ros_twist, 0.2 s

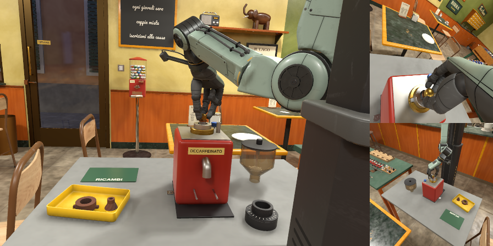R 471 248 283, 0 0 -100, 87 -50 0, 20, tips 20 35 149, 31 74 150, 8 74 149, -13 52 67. Camera -325 216 418, 97 11 -21, 12 -99 5

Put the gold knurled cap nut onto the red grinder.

twist: {linear: {x: -0.001, y: 0.002, z: -0.002}, angular: {x: -0.02, y: -0.01, z: 1.46}}
gripper: {position: 0.030}
thumb: {thumb_x: -0.004, thumb_y: -0.022, thumb_z: 0.001}
index: {index_x: 0.000, index_y: 0.019, index_z: 0.000}
middle: {middle_x: 0.000, middle_y: 0.021, middle_z: 0.000}
ring: {ring_x: 0.000, ring_y: -0.008, ring_z: 0.025}
